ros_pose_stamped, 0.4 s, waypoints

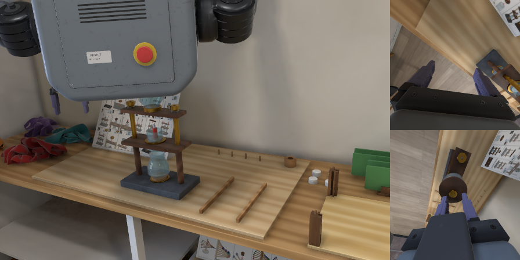R 321 -4 439, -1 0 -100, 100 1 -1, 34. L 401 300 283, 0 0 -100, 1 -100 0, 93. Base. Camera -848 -170 611, 94 3 -33, 1 -100 -7
right_pose: {position: {x: 0.3213, y: -0.0037, z: 0.4392}, orientation: {x: -0.704, y: -0.710, z: 0.003, w: 0.004}}
right_gripper: {position: 0.0343}
left_pose: {position: {x: 0.4006, y: 0.3003, z: 0.2829}, orientation: {x: -1.000, y: -0.007, z: 0.002, w: 0.002}}
left_gripper: {position: 0.0926}
base: {forward: 0.0000, left: 0.0000, turn_left: 0.000}

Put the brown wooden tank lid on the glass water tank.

right_pose: {position: {x: 0.4525, y: -0.0721, z: 0.4311}, orientation: {x: -0.704, y: -0.710, z: 0.003, w: 0.004}}
left_pose: {position: {x: 0.4003, y: 0.3003, z: 0.2831}, orientation: {x: -1.000, y: -0.007, z: 0.002, w: 0.002}}
